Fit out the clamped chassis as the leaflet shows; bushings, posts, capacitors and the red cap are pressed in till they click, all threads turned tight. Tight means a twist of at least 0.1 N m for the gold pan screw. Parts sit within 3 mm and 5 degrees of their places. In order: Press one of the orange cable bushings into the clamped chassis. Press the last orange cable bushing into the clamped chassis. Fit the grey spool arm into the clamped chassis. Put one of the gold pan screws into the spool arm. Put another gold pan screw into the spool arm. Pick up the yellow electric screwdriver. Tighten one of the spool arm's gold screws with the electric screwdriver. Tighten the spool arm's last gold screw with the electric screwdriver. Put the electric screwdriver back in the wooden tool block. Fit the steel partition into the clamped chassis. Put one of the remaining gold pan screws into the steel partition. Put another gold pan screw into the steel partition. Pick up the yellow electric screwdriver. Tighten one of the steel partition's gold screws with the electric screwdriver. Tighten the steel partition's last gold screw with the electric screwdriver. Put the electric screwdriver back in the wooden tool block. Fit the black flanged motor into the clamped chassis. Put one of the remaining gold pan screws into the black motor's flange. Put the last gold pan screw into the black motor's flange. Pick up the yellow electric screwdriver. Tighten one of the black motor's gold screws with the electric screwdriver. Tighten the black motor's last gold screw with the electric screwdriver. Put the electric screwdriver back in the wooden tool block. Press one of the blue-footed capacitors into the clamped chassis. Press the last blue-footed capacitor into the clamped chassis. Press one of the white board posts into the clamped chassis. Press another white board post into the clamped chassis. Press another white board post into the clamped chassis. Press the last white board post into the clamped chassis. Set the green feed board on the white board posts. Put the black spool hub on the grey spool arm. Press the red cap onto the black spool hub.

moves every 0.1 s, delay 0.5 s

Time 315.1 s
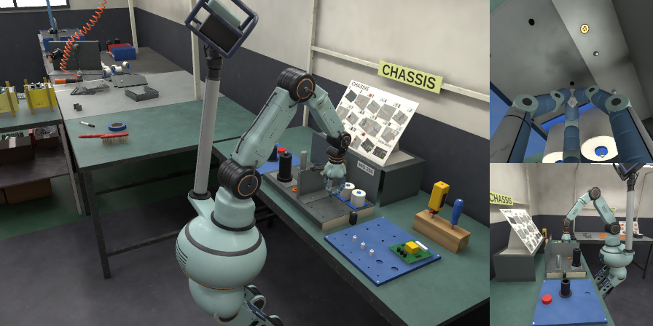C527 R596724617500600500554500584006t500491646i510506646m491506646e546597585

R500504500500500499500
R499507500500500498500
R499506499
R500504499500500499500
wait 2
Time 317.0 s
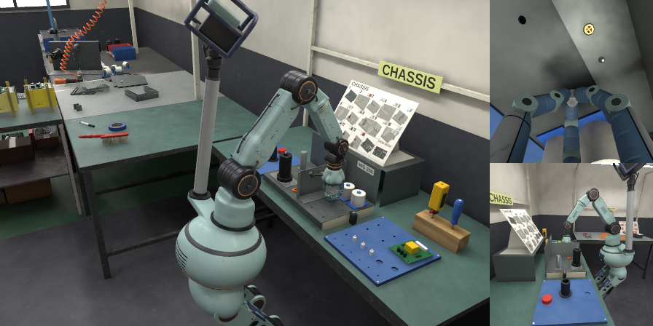C527 R596729616502600501553498585005t500491646i510506645m491505646e549599587

R501503501
R501501501t500530478i465479467m536479465
R501500501t500511494i486492492m515491491
Rt500499500i500501500m499500500
Rt500497500i502502500m498502500
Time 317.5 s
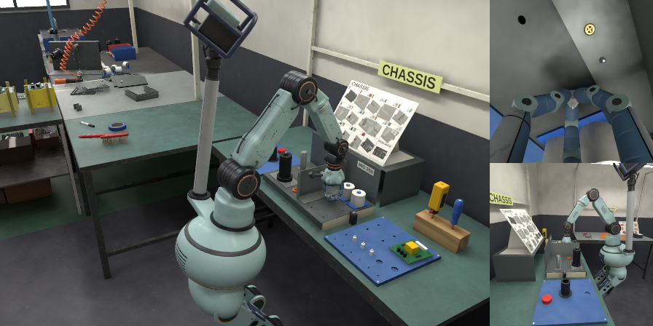C527 R596729616502600501553498584005t500491645i510506645m491506645e548599587

Rt500496499i503503499m497503499
Rt500494500i505503500m495504500
R500501500t500493500i506503501m495503500
Rt500496501i503501502m496502501
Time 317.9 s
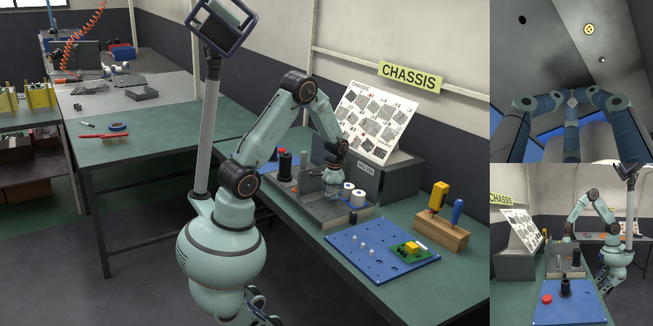C527 R596729616502600500553499584007t500490646i511506645m490505646e548599587

Ri501500501
hold
hold
R500494500
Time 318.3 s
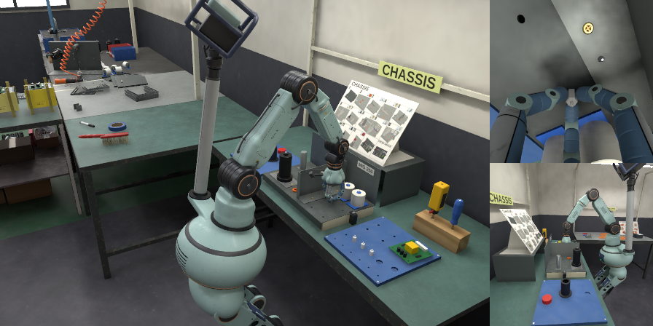C527 R596729617502600500553499585017t500484646i515509645m486509646e549599587

R500487500t500498500i501501500m498501500
R500481499
R501478497
R503480487
R505482476
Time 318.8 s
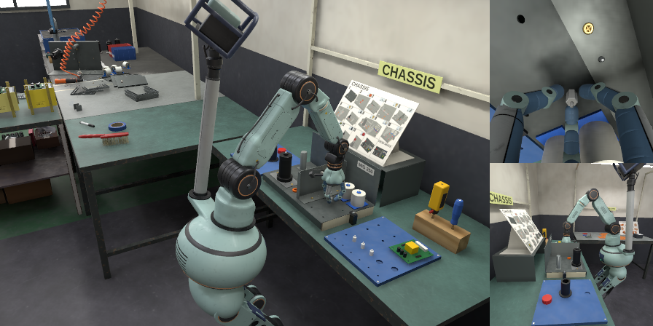C527 R596729617502600500553499584023t500481646i517510647m484510647e548599586

R508488462
R510494452
R511500447
R511505447500500501500
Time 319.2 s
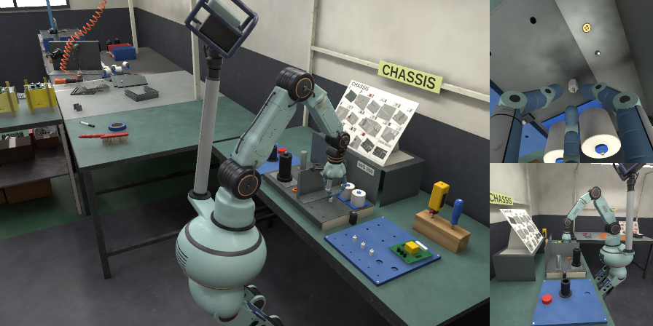C527 R597719613502600500553498584026t500479646i518511647m482511647e544594583

R511506447
R511506448499501501500
R511508448
R510512450499500501500
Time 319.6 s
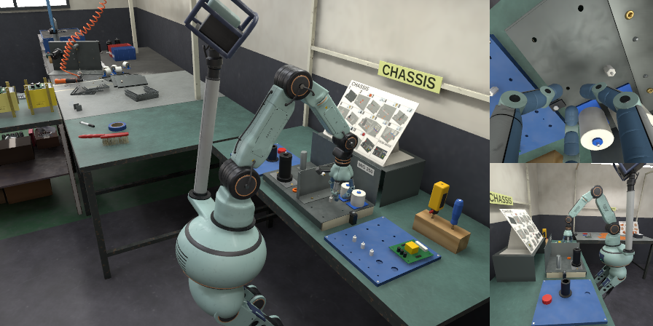C527 R601717592502600501553498584026t500479646i518511647m482511647e542591574

R508516459
R506519470
R504518485
R501515495
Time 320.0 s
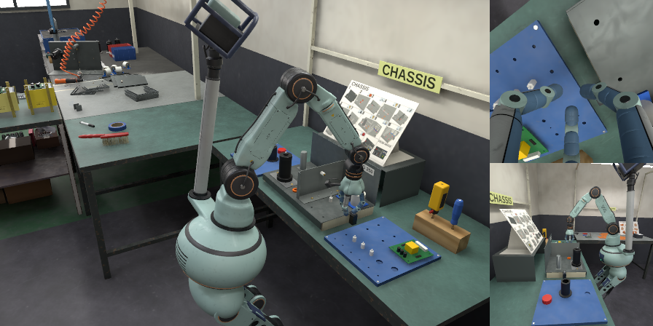C527 R605720572500600501554499584026t500479646i518511647m482511647e547593567

R500509500
hold
hold
hold
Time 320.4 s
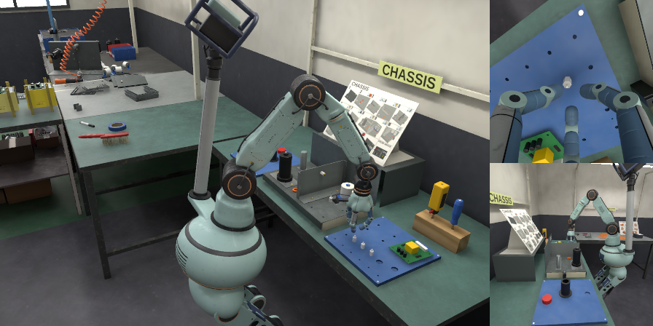C527 R608727558499600501554500584026t500479646i518511647m482511647e554597562

R500503500
R499506499500501500500
R499507499
R500507499
R500507500
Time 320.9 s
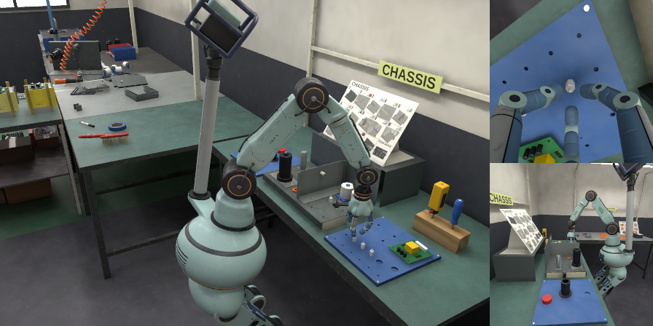C527 R608729558500600500554500584026t500479646i518511647m482511647e555598562

R500507500
R500508500
R500508500
R500505500
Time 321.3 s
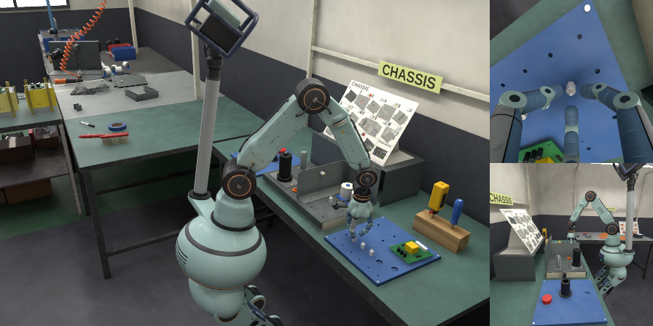C527 R608732558500600500555500584026t500479646i518511647m482511647e557599562

R500503500
R500502500
hold
Rt500505500i496497500m504497500
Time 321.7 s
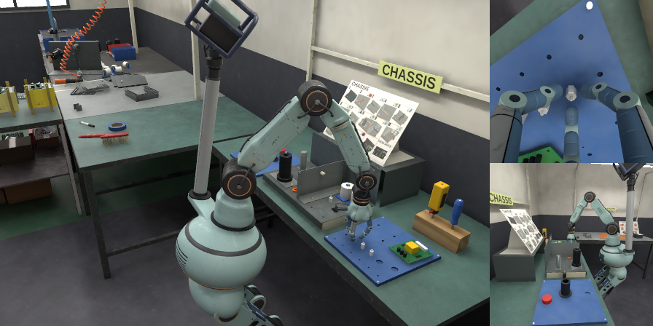C527 R608735558499600500555500584026t500479646i518511647m482511647e559601562

hold
Ri496497500m504497500
Rt500505500i495497500m505497500
hold
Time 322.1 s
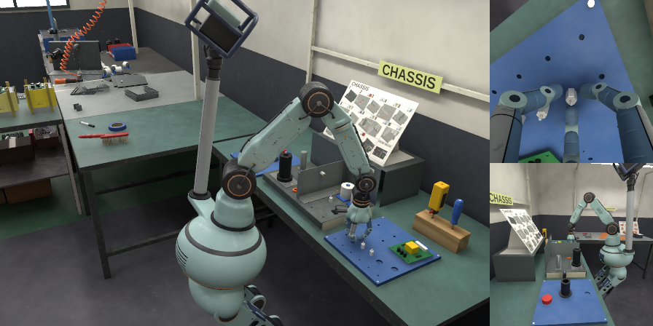C527 R608736558500600500555500584026t500479646i518511647m482511647e559602562

Rt500505500i495497500m505498500
Rt500505500i495497500m505497500
Rt500507496i490494494m510494494
Rt500523485i471484476m528483476
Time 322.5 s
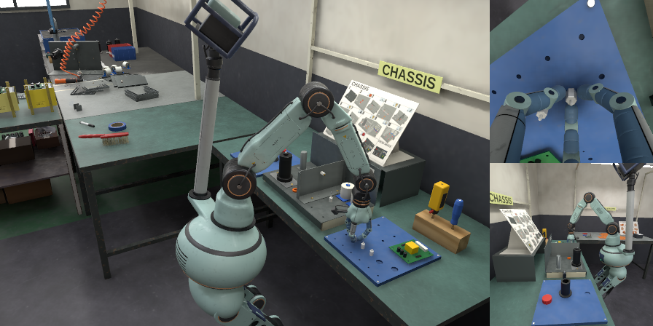C527 R608736558500600500555500584017t500484646i514508647m486508647e559602562

Rt500535471i459477453m541477454
Rt500538467i457476447m543476448
Rt500536468i458476448m542476449
Rt500535470i458475449
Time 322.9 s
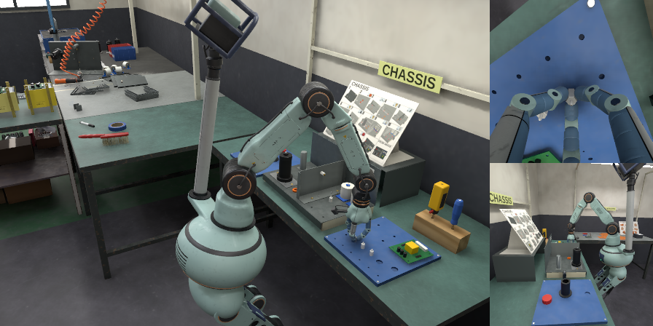C527 R608736558500600500555500584009t500488647i511506648m489506648e559602562

hold
hold
R500494500
R500487501
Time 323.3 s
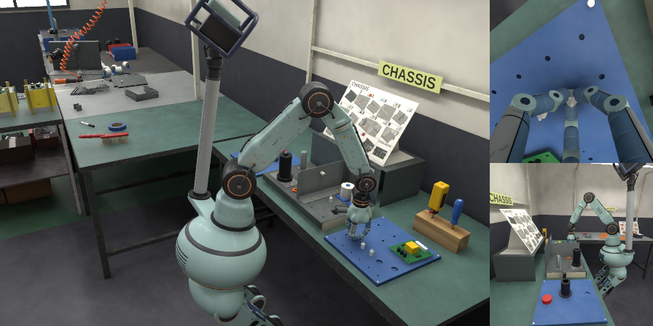C527 R608736558500600500555500584005t500490645i509506646m491506646e559602562

R499481505
R499477512
R499476526
R499477539
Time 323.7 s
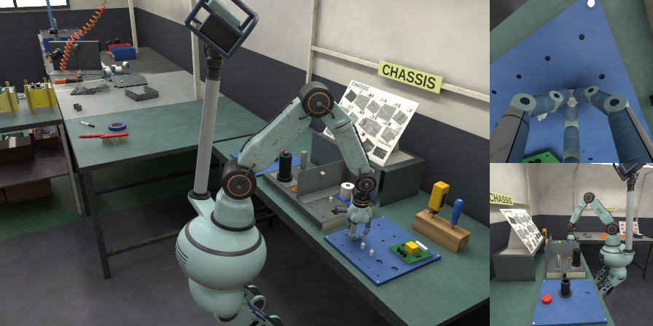C527 R608736558500600500555500584005t500490645i509506646m490506646e559601562

R498480547
R498483550
R497489551
R496496549
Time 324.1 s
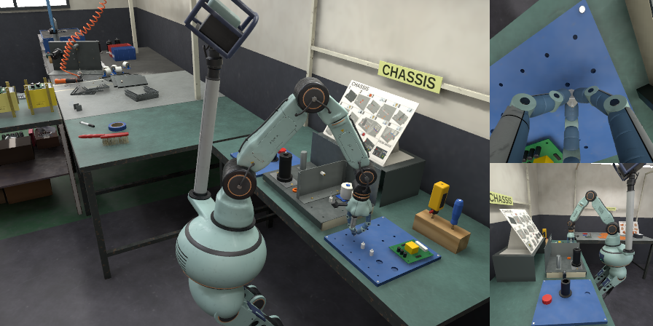C527 R607726564500600500555500584005t500490645i509506646m490506646e552596564

R496504542
R497511530
R499513517
R499513506
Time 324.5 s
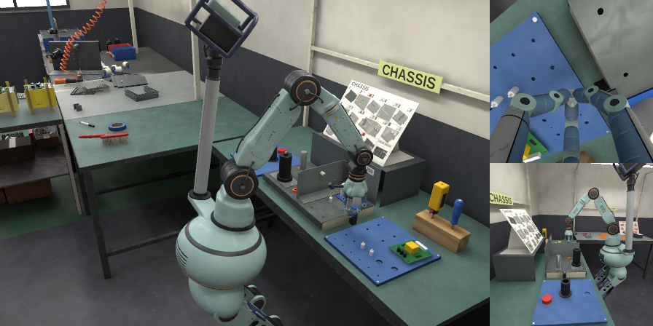C527 R607719582500600500555500584005t500491645i509506646m490506646e547594572

R499508500
hold
hold
hold
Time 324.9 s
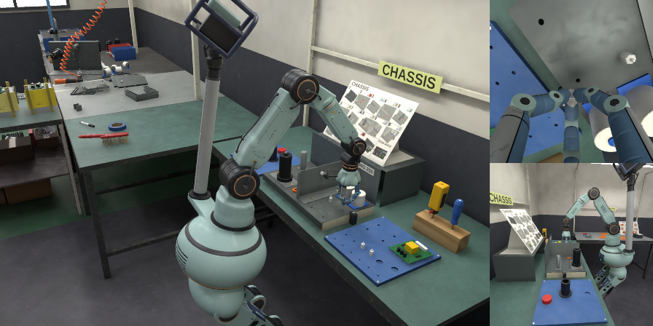C527 R605722598500600500555500584005t500491645i509506646m490506646e549597578

R500501500501499499500
R500503499502499499500
R500504499503499498500
R500504499503499498500t500534472i459474448
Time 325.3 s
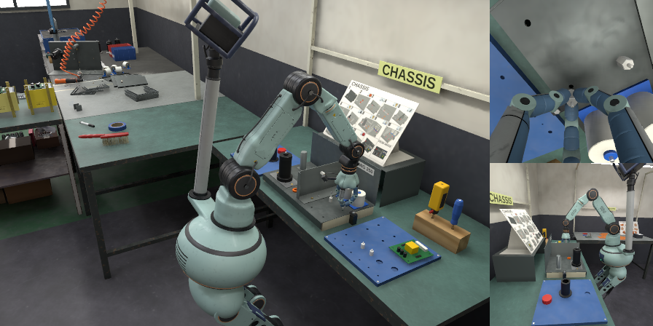C527 R605724599500600500555500584005t500491645i509506646m490506646e550597578

R500504499502499499500
R500503500
hold
hold
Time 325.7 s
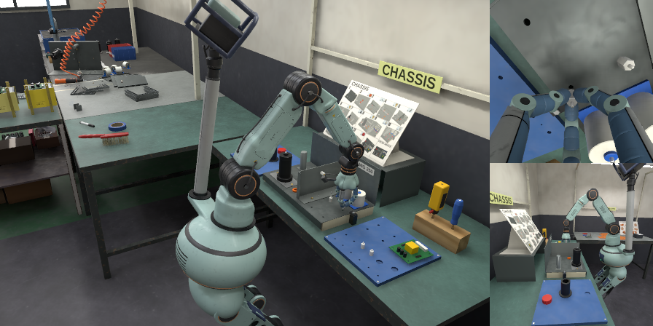C527 R605726599502600504553496584005t500490645i509506646m491506646e550597578

hold
R500501500
R500502500
R500505500
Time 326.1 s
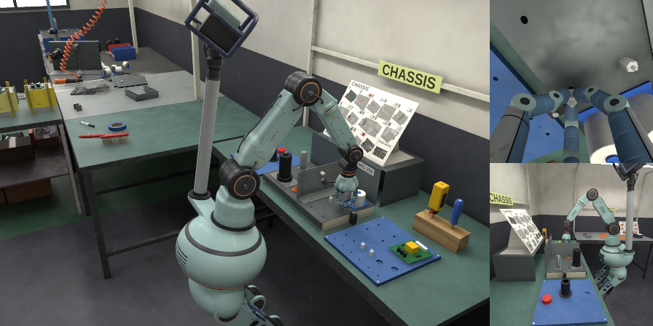C527 R605727599502600505553495585005t500490645i509506646m491506646e551597577

R500507500
R500509500
R500509500
R500511500499500500500
R500514500t500535470i458476449
R500515500
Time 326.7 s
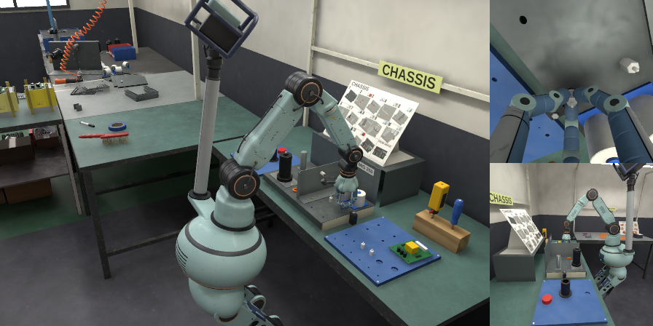C527 R605729599502600505553495585005t500490645i509506646m491506646e552598578

hold
R500510500
R500506500
R500503500
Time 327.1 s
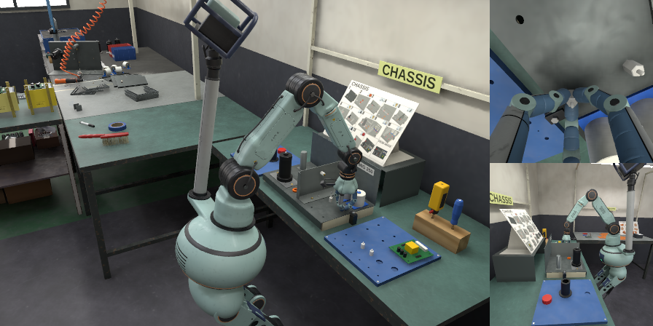C527 R605730599503600504553495585005t500490644i509505645m491505645e552599578

R500500500t500528480i465479466m535479466
Rt500510494i485491491m514492491
Rt500499500i501500500m500501500
Rt500497500i502501500m498501500
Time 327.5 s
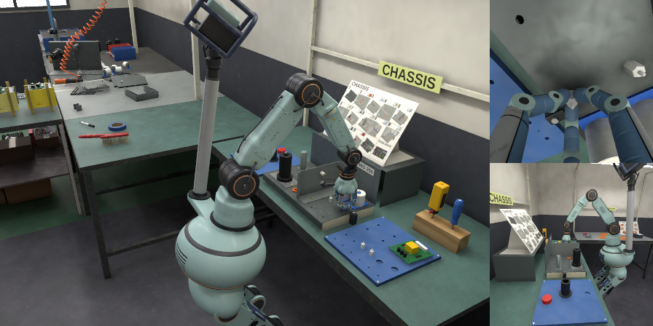C527 R605730599503600504553495585005t500490644i509506645m491506645e552599578

Rt500497500i502502500m498502500
R500501500
hold
Rt500501500
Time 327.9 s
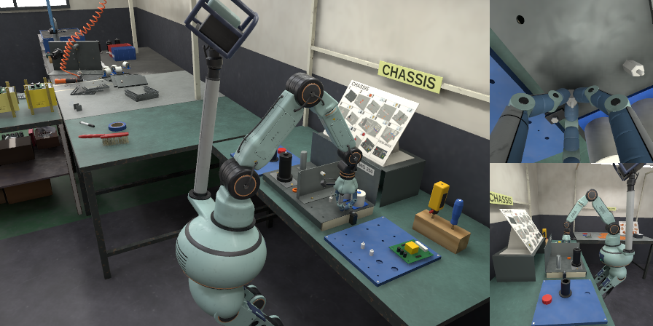C527 R605729599503600504553495585008t500489645i510506646m490506646e552599578

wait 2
R500495500t500499500i502501500m498501500
R500488500t500496500i504502500m496502500
R500483500t500494501i505502500m495502500
R501480499t500495502m496501501
R502480492t500496502i503501501m497501501
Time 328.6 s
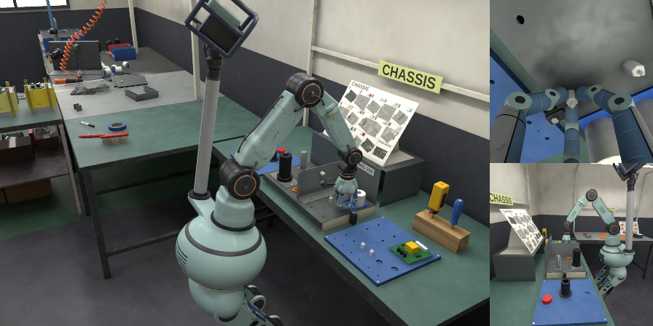C527 R605729599502600504553495585012t500487645i512508646m488508646e552599578

R504482482
R506486469
R508492458499500501500
R508499453
